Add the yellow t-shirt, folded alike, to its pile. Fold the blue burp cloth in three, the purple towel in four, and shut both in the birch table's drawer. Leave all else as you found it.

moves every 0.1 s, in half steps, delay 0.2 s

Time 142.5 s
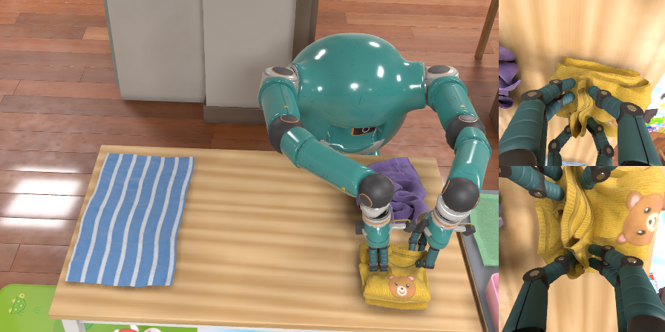C543 R579787480517598504496505400014t500485646i512517647m488515647e527744538 L603787481485598512498512401017t500517646i512483647m488483647e636746543

Rt500505500i500495500m500494500 Lt500495500i500505500m500506500
Rt500505500i500495500m500493499 L501500498t500495500i500506500m500506500
Rt500506500i500495500m500492499 Lt500494500i500506500m500506500
R501500498t500502499i500494500m500491498 Lt500493499i500507499m500507499
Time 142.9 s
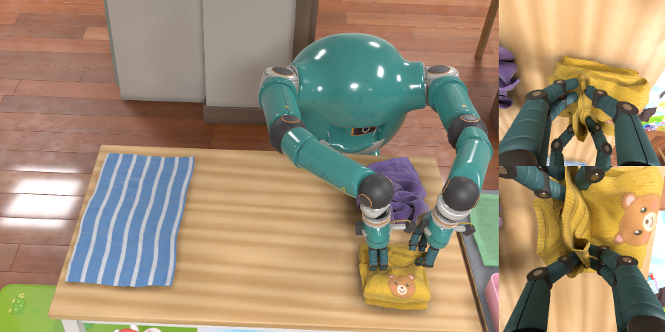C543 R579787480517598504496505400006t500489646i512512647m488512648e528744538 L603787480485598511498511401007t500512646i512488647m488489647e637746543

Ri500494499m500496498 Lt500497499i500507499m500508499
Ri500493499 Li500508499m500509499
Ri500493499 Li500508498
Ri500498499m500496498 Lt500489495i500508496m500508496
